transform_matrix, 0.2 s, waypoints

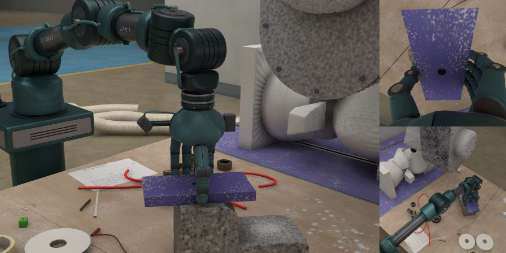R -50 -796 170, 0 0 -100, 57 82 0, 92, tips 0 -57 145, 35 53 147, 12 53 147, -12 53 147, -35 53 147. Camera -614 -1378 512, 66 70 -28, 73 -68 1
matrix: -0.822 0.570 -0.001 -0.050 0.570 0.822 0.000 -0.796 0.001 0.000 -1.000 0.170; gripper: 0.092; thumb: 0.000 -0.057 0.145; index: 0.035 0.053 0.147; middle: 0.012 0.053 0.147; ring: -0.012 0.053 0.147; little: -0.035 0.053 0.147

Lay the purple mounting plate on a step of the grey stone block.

matrix: -0.822 0.570 -0.002 -0.050 0.570 0.822 -0.002 -0.796 0.001 -0.003 -1.000 0.168; gripper: 0.085; thumb: 0.000 -0.058 0.145; index: 0.035 0.053 0.148; middle: 0.012 0.054 0.147; ring: -0.012 0.054 0.147; little: -0.035 0.054 0.147
